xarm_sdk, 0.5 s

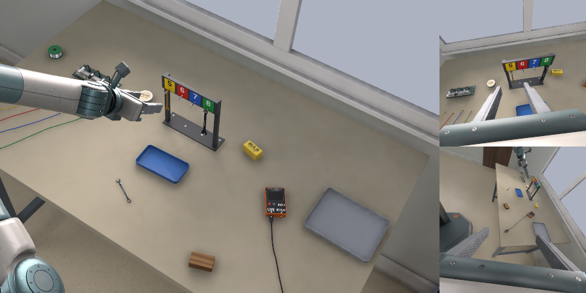R 615 6 336, -16 73 -66, 87 42 26, 128. L 387 793 198, 57 49 -67, 65 -76 0, 60. Camera 229 -194 1257, 22 59 -78, 96 -28 6
right.set_servo_cartesian([615.2, 6.3, 335.8, 158.8, -44.9, 131.2])
right.set_gripper_position(850)
left.set_servo_cartesian([387.1, 792.6, 198.5, 179.8, -48.2, 40.9])
left.set_gripper_position(399)

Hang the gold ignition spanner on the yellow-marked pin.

right.set_servo_cartesian([615.9, 6.9, 335.4, 158.7, -44.9, 131.2])
left.set_servo_cartesian([383.4, 788.5, 205.8, 180.0, -49.0, 40.7])
